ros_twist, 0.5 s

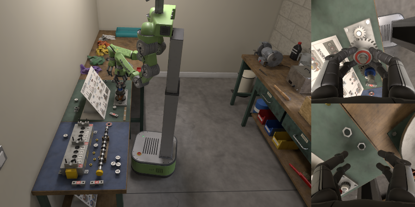R 473 -285 902, 0 0 -100, -50 -86 0, 71, tips 19 -43 146, 18 43 147, -18 43 147, -18 -42 147. L 343 -51 944, 0 -2 -100, -98 18 -1, 26, tips 19 20 146, 18 -22 146, -18 -22 146, -18 21 146. Base. Camera -120 1704 2023, 7 -81 -58, -99 -11 5

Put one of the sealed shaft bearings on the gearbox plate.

right_twist: {linear: {x: 0.000, y: 0.000, z: 0.000}, angular: {x: 0.00, y: 0.00, z: 0.00}}
right_gripper: {position: 0.070}
right_thumb: {thumb_x: 0.000, thumb_y: 0.000, thumb_z: 0.000}
right_index: {index_x: 0.000, index_y: 0.000, index_z: 0.000}
right_middle: {middle_x: 0.000, middle_y: 0.000, middle_z: 0.000}
right_ring: {ring_x: 0.000, ring_y: 0.000, ring_z: 0.000}
left_twist: {linear: {x: 0.000, y: 0.000, z: -0.002}, angular: {x: 0.00, y: 0.00, z: 0.00}}
left_gripper: {position: 0.030}
left_thumb: {thumb_x: 0.001, thumb_y: 0.038, thumb_z: 0.015}
left_index: {index_x: -0.004, index_y: -0.057, index_z: 0.022}
left_middle: {middle_x: -0.004, middle_y: -0.055, middle_z: 0.020}
left_ring: {ring_x: -0.004, ring_y: 0.051, ring_z: 0.020}
cmd_vel: {linear: {x: 0.000, y: 0.000}, angular: {z: 0.000}}
